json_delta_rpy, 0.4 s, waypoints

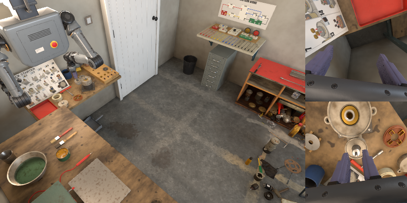R 169 -232 157, -1 -1 -100, -82 57 1, 28. L 250 265 198, 0 0 -100, -87 50 0, 94. Base. Camera -1294 384 1266, 44 -54 -72, -76 -65 1

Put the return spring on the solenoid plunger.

{"right": {"position": {"x": 0.5, "y": 0.1, "z": 79.6}, "rotation": {"roll": 0.0, "pitch": 0.1, "yaw": 0.0}}, "left": {"position": {"x": 0.0, "y": -0.1, "z": 78.7}}, "base": {"forward": 0.1, "left": 0.0, "turn_left": 0.0}}
